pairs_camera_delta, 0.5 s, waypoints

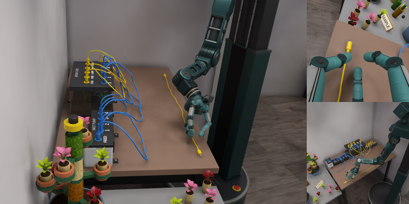R 162 121 1310, -12 91 -40, -99 -12 3, 28, tips 0 -22 152, 19 11 153, -19 11 153. Base. Camera 1529, 8 -89 -45

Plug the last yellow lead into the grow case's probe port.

position x=+15 y=+14 z=+9 rotation rx=-4.7 ry=-32.2 rz=+6.2 grip=+1 thumb thumb_x=+0 thumb_y=+0 thumb_z=+1 index index_x=+0 index_y=+0 index_z=+0 middle middle_x=+0 middle_y=+0 middle_z=+0 | base forward=+0 left=+0 turn_left=+0.0
